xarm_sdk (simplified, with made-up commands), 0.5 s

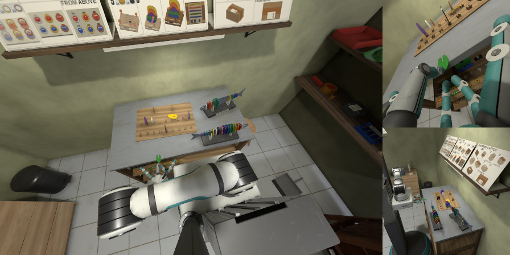R 272 330 8, 94 0 -35, -35 0 -94, 22, tips 0 -19 147, 113 -37 129, 11 15 147, -11 16 147, -111 -36 131. Base. Head -14 59. Camera 5 174 896, 50 -13 -86, -24 -97 0
arm.set_servo_cartesian([271.8, 330.3, 8.0, -110.3, -0.4, -90.2])
arm.set_gripper_position(118)
arm.move_thumb(0.0, -19.2, 146.8)
arm.move_index(112.7, -36.7, 129.2)
arm.move_middle(11.2, 14.9, 146.7)
arm.move_ring(-11.1, 15.6, 146.8)
arm.move_little(-111.0, -36.1, 130.9)
base.move(0.0, 0.0, 0.0)
head.move(-13.9, 59.2)

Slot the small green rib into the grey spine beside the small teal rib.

arm.set_servo_cartesian([294.0, 330.6, 4.1, -110.1, 0.1, -90.2])
arm.set_gripper_position(119)
arm.move_thumb(0.0, -20.0, 146.4)
arm.move_index(113.2, -36.7, 129.5)
arm.move_middle(11.6, 15.1, 146.6)
arm.move_ring(-10.9, 15.7, 146.4)
arm.move_little(-113.5, -37.0, 128.3)
base.move(-0.1, 0.2, 0.0)
